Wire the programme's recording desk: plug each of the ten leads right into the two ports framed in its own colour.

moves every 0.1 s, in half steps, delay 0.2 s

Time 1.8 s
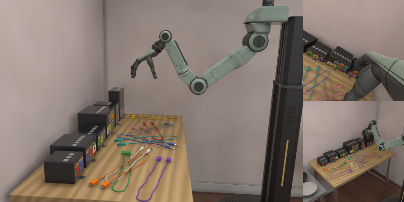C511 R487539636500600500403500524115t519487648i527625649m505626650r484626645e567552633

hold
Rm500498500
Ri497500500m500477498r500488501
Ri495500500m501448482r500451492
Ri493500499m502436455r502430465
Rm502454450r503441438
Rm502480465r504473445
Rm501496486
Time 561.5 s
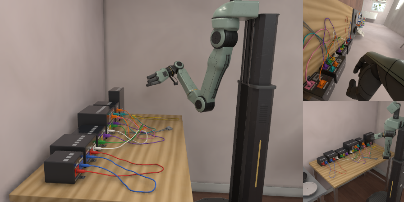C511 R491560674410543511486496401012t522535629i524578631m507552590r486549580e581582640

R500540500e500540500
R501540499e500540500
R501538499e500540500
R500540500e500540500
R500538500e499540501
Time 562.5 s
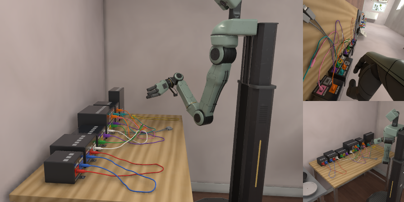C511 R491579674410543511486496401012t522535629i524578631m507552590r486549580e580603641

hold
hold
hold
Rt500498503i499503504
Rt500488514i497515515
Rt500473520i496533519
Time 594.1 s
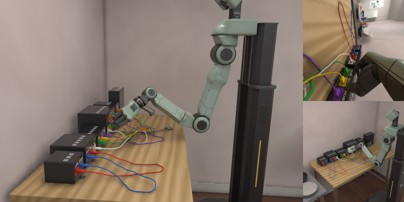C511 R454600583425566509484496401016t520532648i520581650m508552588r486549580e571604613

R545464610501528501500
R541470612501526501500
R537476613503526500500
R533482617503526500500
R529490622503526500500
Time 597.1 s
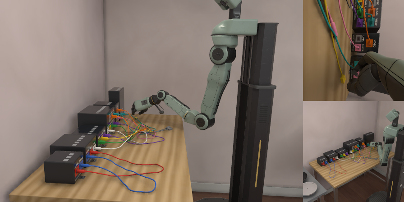C511 R473617710468562572407496462016t520532648i520581650m508552589r486549580e580605629

R497526503
R500520503
R501514501
R500508500i500499500
hold
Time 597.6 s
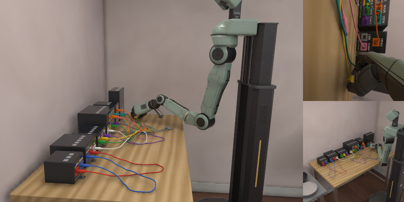C511 R472624711468562572407496462016t520532648i520581650m508552589r486549580e581605629

R500504500500500500500
Ri499499500
Rt502499501
Rt503499501
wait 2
Rt503501500i500498500
Rt502505500i501495500
Ri501495500
Rt502505500i501495500
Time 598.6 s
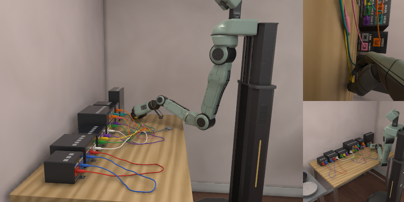C511 R472625711468561572407496462014t518533649i520580650m508552589r486549580e581606629

Rt501505500i500494500
R499504499t501505500i500494500
Rt501505500i501493500
Rt502505499i501493498
Rt502512497i502487496m501500497r500500497
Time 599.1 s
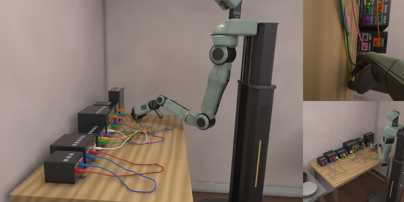C511 R472625711468561572407495462007t518538649i521574651m507552589r486549580e581606629

Rt503518495i503482494m501500496r500500496
Ri503482494
R500502500m500500496r500500497
R501500501m500500496r500500497
R503494500m500500496r500500497
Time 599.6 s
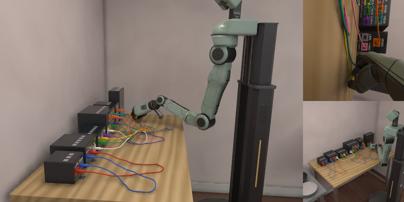C511 R472625711467561572407495462005t518539649i521572651m508552586r486549576e581606629

R506490497m500500496r500501497
R510482496t502513496i502486496m500500496r500501497
R511478497t502509498i502490498m500500496r500501497
R508476497m500501497r500501497
R506474497r500501498
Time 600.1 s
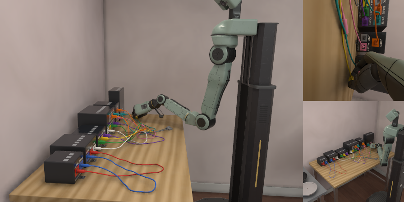C511 R473623710468561572407496462005t518539649i521572651m508553580r486549571e581606628

R501476499i501490497m500501500
R500478500
R500484500
R500490500
R500494500
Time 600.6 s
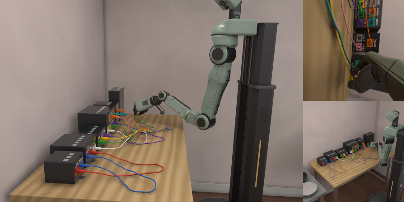C511 R475616709468561572407496462006t519538649i521572651m508554577r486551569e581606629

hold
hold
hold
R514498508t502512497i502488497
R531494514500498500500i502488496m500500499r500501499
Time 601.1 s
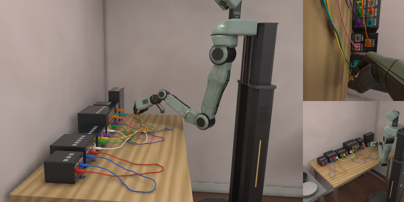C511 R475614709468561572407496462006t519538649i521572651m509554577r486551569e581605629

R551490517500496500500t501512497
R562484517500494500500
R578480513500492500500t501514496i501487496
R586478507500492500500t502516496i502485496m500500499
R589476501500492500500t502517495i502484495
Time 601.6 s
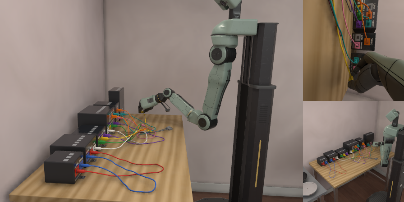C511 R487612713465561571409495459006t518538649i522572651m509554577r486552568e587606627

R592476496499490499500t502519494i503481493
R590476488499490499500t503520493i504479492
R588476483500490497500t503522493i504478492
R582476480500490497500
R575476479499492499500
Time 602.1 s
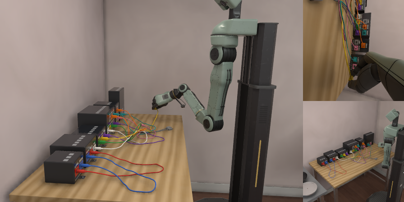C511 R509606712458561567413495451005t518539649i521572651m509554576r486552568e593607623

R562480480499492499500
R549486484499494499500
R537490489499496499500
R525494491
hold
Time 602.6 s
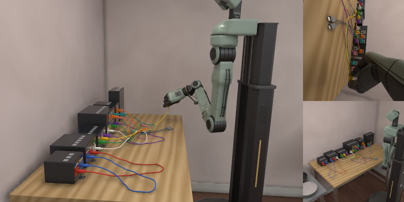C511 R528600707453561564417495444005t518539649i522572651m509554576r486552568e596608620

R501498499500498500500t503517495i502484494
Rt502512497i501489496r500500499
hold
hold
R500500497
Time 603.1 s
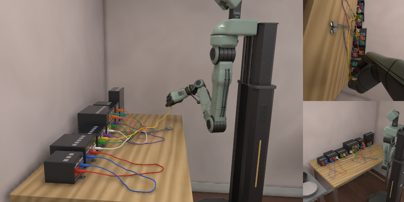C511 R531599705452561563418495442006t518539649i521572651m509554576r486552567e596608619

R499494482
R496486465499498499500
R487480445499488499500
R480476429499478499500
R472474418499470499500i502487497
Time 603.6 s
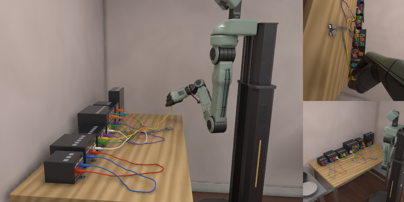C511 R531597701452562562419495442006t518539649i521572651m509554576r486552567e596608617

R462474411497464497500t502515496i502485496
R452476410497462500500t503517495i503483494
R445480411497462503500t503519494i503481493
R440484412497464503500t503521494i503480493
R436486417496466504500t504523493i504478492
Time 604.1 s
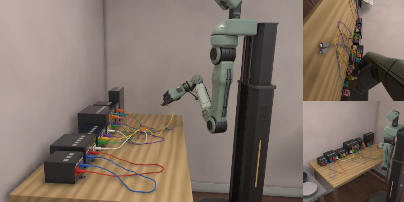C511 R520590676436563544440496420005t518539649i521572651m509554576r486552567e596608617

R432490418497468506500
R429494421497468506500
R425502422497470506500
R422510425496474504500
R421518429497478503500
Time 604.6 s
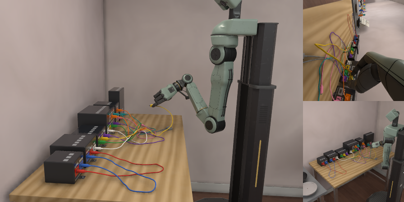C511 R501587652424562522467493406005t518539649i523572651m509554576r486552567e592607621

R419526431497480503500
R416536437499482501500
R416544442499486501500
R416552451499488499500
R418558461500488497500
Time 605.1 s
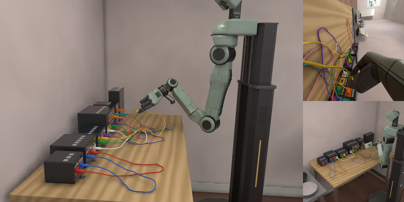C511 R481593634421561507484491402005t518539649i523572651m509554576r486552567e586607622

R425564476500492497500
R434566490501496499500
R442554499501496499500
R448538502
R458522506
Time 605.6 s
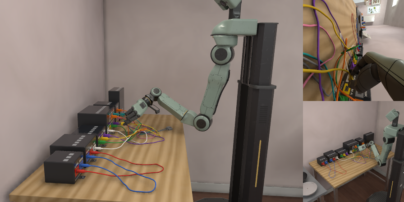C511 R460610624423563501492492401005t518539649i523572651m509554576r486552567e576605624

R472512506t506522493i502478492
R486506503
Rt503516495i501483494
Rt501511497i500488496
hold
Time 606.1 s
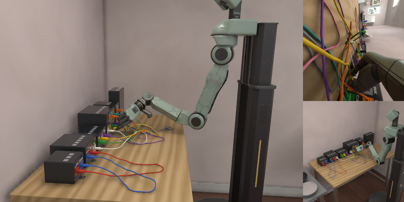C511 R450616625423564500493492401005t519539649i523572651m509554576r486552567e569603626

hold
R496498499501502501500
R492498497501504504500
R492500497501504507500
R493500499501502507500
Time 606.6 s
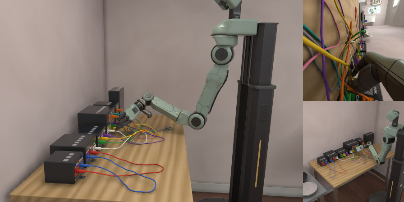C511 R449616625422563501492492401006t518538649i521572651m509554576r486552567e569603625

R496500499
hold
hold
hold
R500500500501500499500
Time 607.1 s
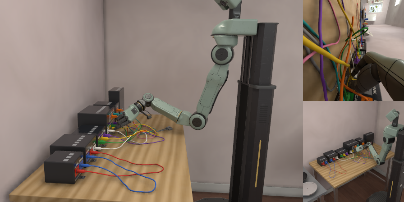C511 R448616624420560503491493401006t518538649i521572651m509554576r486552567e570604625

R499500501504498499500
R496498499
R494500500
R493500501
R493498501
hold
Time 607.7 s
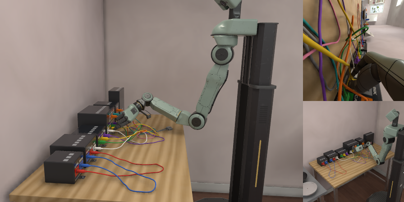C511 R447616624421561503492495400006t518538649i521572651m509554576r486552567e569603625

Rt502515496i503485496
Rt502517495i503483495
Rt502519495i503481494
Rt502521493i503479492
Rt502523493i503477492
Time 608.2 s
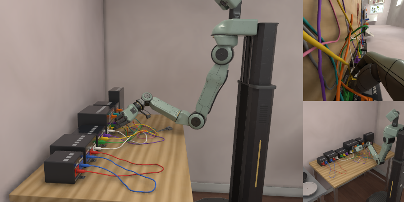C511 R447615624421561503492495400005t519539649i522572651m509554576r486552567e568603625

Rt503524492i504476491
hold
hold
hold
hold
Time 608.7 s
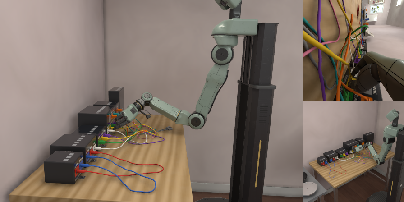C511 R447615624421561503492495400005t519539649i522572651m509554576r486552567e568603625

hold
hold
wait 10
R496500499499500499500
R493500499497502500500t504534487i505466485m500500501r500500501
R492502497497504500500t506542481i507458478
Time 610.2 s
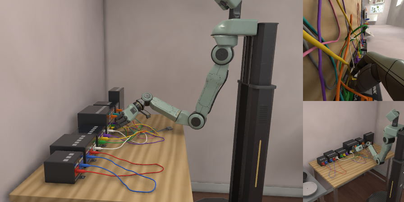C511 R447615625421561503492495400005t519539649i523572651m509554576r486552567e568603625

R490502499497504500500t505543480
R489500500i509458478
R490500501m500500499
R489500500
R489502500
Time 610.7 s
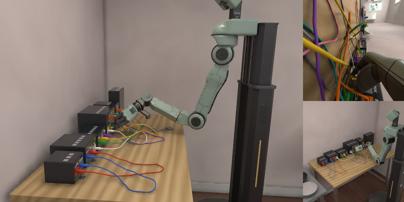C511 R446616624421561504489492401004t519540649i521572651m509554576r486552568e568603625

hold
hold
hold
hold
hold
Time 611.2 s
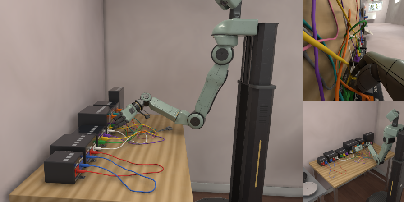C511 R444616625421561504489492401004t518540649i521571651m509554576r486552568e567603625

hold
R493500501
R492500500
R492500500501502501500
hold
R494500500
R497500500
R500500500500502500500
R501500499
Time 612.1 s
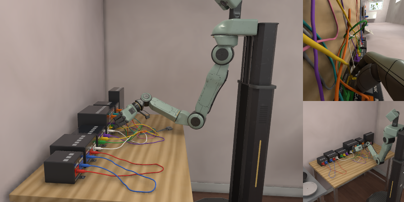C511 R444616625421561505488493401004t518540649i521571651m509554576r486552568e568603625

R504498499
R506498500t506537484i507463482r500500499
Rt505530489i506469487m500501499r500501498
Rt505532488i506467486r500501499
Rt506536485i507464483
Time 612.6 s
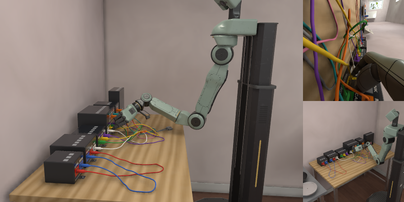C511 R445616625421561505488493401004t517540649i521572651m509554575r486552567e568603625

Rt507540482i508460480m500499501
Rt507541482i508459479r500499501
Rt505530488i506469486m500500502r500498503
Rt503509496i501491495m499499509r500496508
Rt502494500i499507499m499500509r500499509
Rt502492500i499509499m499499510r500498510
Rt502491500i499509500
Rt501493500i499505500m500499504r500499503
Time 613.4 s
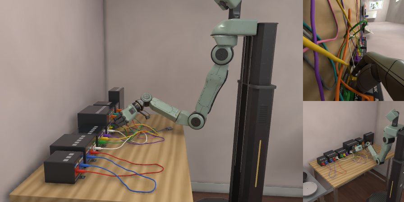C511 R445616625421561506488493401006t518538648i521574650m508553583r486549574e568603625

R500502497t501495500i500501500
R500500497
R504494499t501499500
R511488500t500502500
R523478500t500503500
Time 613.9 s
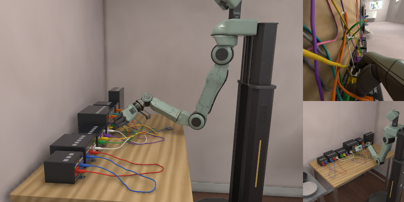C511 R445616624421561506488493401019t520528649i520581650m508552589r486548580e569603625

R533464499t499503500
R540456497
R541456496
R527472499
hold
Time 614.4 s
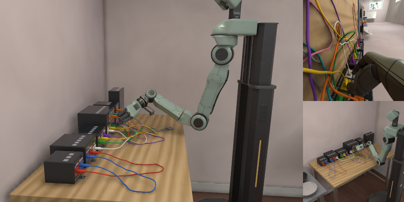C511 R454606624421561506488493401016t520532649i520581650m508552589r486548580e574605624

hold
hold
R500498500
R500492500e500494500
R500480500e500482500
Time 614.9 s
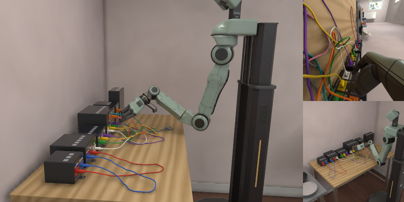C511 R456604624421561506488493401016t519532649i520581650m508552589r486548580e574605624

R500468500e500468500
R500458500e499460501
R500450500e496458501
R500454500e499460501
R500460500e500460500
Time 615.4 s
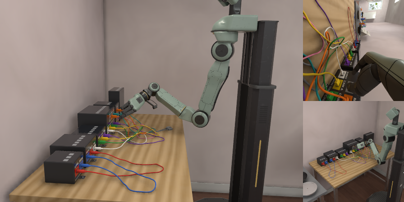C511 R456597624421561506488493401016t519532649i520581650m508552589r486548580e573599624

R500460500e500460500
R500462500e500460500
R500462500e501460499
R500458500e500460500
R500460500e500460500
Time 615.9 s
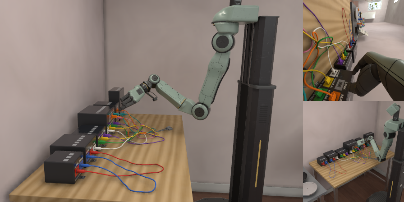C511 R456584624421561506488493401016t519532649i520581650m508552589r486548580e573585624

R500462500e501460499
R500460500e501460499
R500460500e501460499
R500464500e503460500
R500472500e506462497
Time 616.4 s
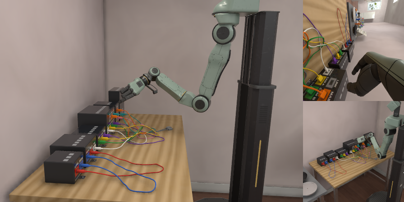C511 R456574624421561506488493401016t519532649i520581650m508552589r486548580e573576624

R500484500e506474497
hold
hold
R500498500
hold
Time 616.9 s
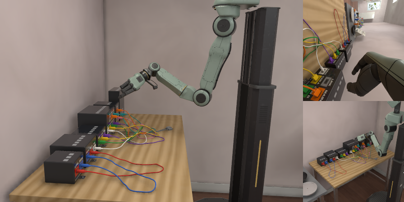C511 R456568624421561506488493401016t519532649i520581650m508552589r486548580e574568624

hold
Rt500499500i499501500
Rt500491502i499511502
Rt500475502i499527502
Rt500463500i500534500
Rt500465497i500531496
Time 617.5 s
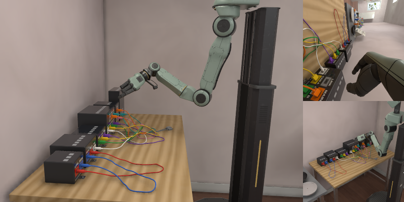C511 R456568624421561506488493401025t519527650i520588651m508552589r486548580e574568624

hold
hold
hold
Ri500501500
hold
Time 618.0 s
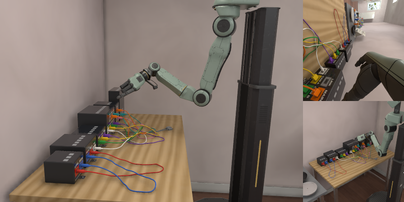C511 R456568624421561506488493401083t519487647i519625648m508552589r486548580e574568624

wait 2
R504502504500510497500t500503501i500492502
R507504510499522493500t500506501i500488502
R511506514497534489500t500509501i500487501
R516508518496544484500t500510500i500489500
R517510523494552483500t500510500i500490500
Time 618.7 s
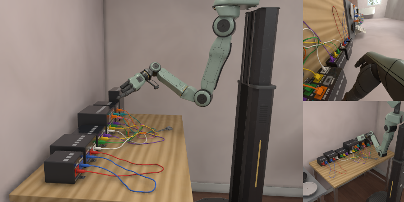C511 R457568625423563512479493402076t519490648i519618650m508552589r486548580e576568623

R517510525491558483500t500511500i500490496
R517512528489560483500t500511500i500489490
R517512531487560482500t500510496i501490485
R517514531486560483500t500510490i502491485
R517516531484562487500t502510484i503491490
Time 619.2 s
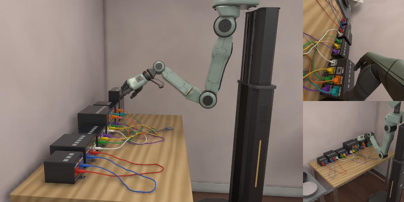C511 R462572633448576539434493425050t519507649i520598646m508552589r486548580e581570618

R518516532483562489500t502508485i502491496
R518518532480560489500t502508489i502490499
R518520532477560492500t501509495i501495500
R517522531477560494500t500510498i500495500
R520526531477560497500t500508500
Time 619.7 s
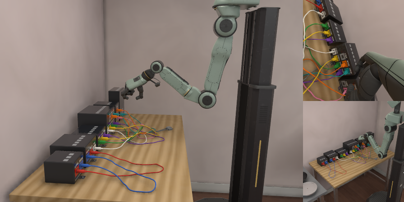C511 R469577643485588545403496476026t522522630i523583631m508552589r486548580e578569617

R521526532475558500500t500502500
R521528532475558503500t500501500
R521530532476560504500t500502500
R524532530476560507500t500501500
R526534531477558511500t501504498i501495498m500500499r500500499
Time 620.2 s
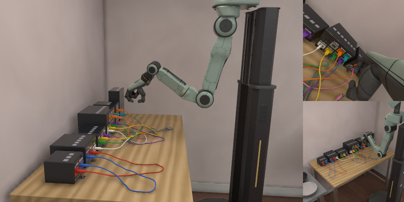C511 R475584651507597524406499533015t522532629i523578631m508552589r486548580e576569618

R527534530480558514500t500501500i500499500m500500501r500501500
R526534525482558516500t500502499i500498499m500501500
R526532523483560517500t500500501i500502501m500500501r500500501
R523530520487560518500
R520530517492560520500
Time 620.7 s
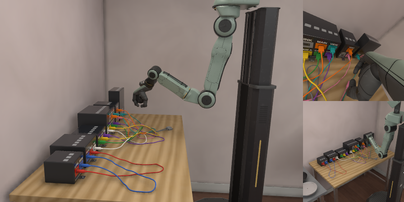C511 R482594658502600498438502579010t522535628i524576630m508552589r486549579e580570619

R520530514494560520500
R518528510496562518500
R516526507500562517500
R513524504503562514500
R511522500504562513500
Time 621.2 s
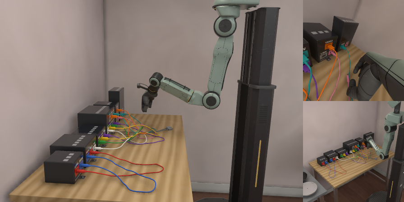C511 R487602662480598495492504600011t522535629i524577631m508552590r486548580e586570617

R508520497506564511500
R507522499507564510500
R504522499509560508500
R503524497508554506500
R503528497507544504500
